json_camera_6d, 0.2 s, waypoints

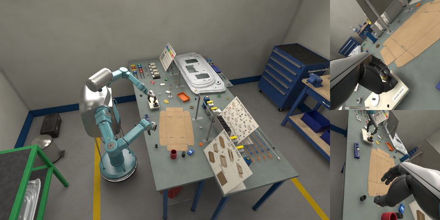R -112 185 1573, -1 73 68, 50 -59 64, 45, tips 15 17 125, 24 76 125, 6 77 125. L -144 -94 2040, 1 73 69, -100 4 -4, 24, tips 15 -27 124, 24 -66 125, 6 -66 125. Base. Camera 1466, 0 -73 -69
{"right": {"position": [-0.112, 0.185, 1.573], "rotation": [-0.868, -0.345, 0.358, 0.497, -0.591, 0.636], "gripper": 0.045, "thumb": [0.015, 0.017, 0.125], "index": [0.024, 0.076, 0.125], "middle": [0.006, 0.077, 0.125]}, "left": {"position": [-0.144, -0.094, 2.040], "rotation": [0.058, 0.686, -0.725, -0.998, 0.044, -0.038], "gripper": 0.024, "thumb": [0.015, -0.027, 0.124], "index": [0.024, -0.066, 0.125], "middle": [0.006, -0.066, 0.125]}, "base": [0.000, 0.000, 0.000]}

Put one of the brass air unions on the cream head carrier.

{"right": {"position": [-0.112, 0.186, 1.573], "rotation": [-0.868, -0.345, 0.358, 0.497, -0.591, 0.636], "gripper": 0.045, "thumb": [0.016, 0.017, 0.125], "index": [0.024, 0.076, 0.125], "middle": [0.006, 0.077, 0.125]}, "left": {"position": [-0.167, -0.054, 2.023], "rotation": [-0.012, 0.687, -0.726, -1.000, -0.010, 0.007], "gripper": 0.024, "thumb": [0.015, -0.027, 0.124], "index": [0.024, -0.067, 0.125], "middle": [0.006, -0.066, 0.125]}, "base": [0.000, 0.000, 0.000]}
